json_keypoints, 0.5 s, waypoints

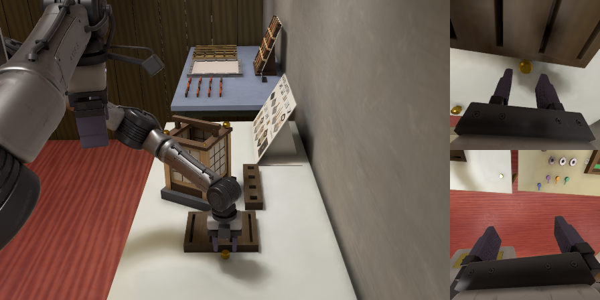R 319 -227 590, 0 0 -100, 9 -100 0, 94. L 566 99 56, 0 0 -100, 98 -17 0, 42. Base. Camera 435 -863 854, 12 88 -45, 99 -15 -2
{"right": {"points": [319.6, -226.8, 709.8, 314.0, -170.3, 589.7, 324.7, -283.8, 589.9]}, "left": {"points": [565.8, 99.0, 175.7, 596.6, 94.1, 55.8, 535.2, 104.9, 55.7]}, "base": [0.0, 0.0, 0.000]}

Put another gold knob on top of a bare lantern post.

{"left": {"points": [567.1, 101.6, 138.1, 597.5, 96.0, 18.0, 536.0, 106.4, 18.1]}}
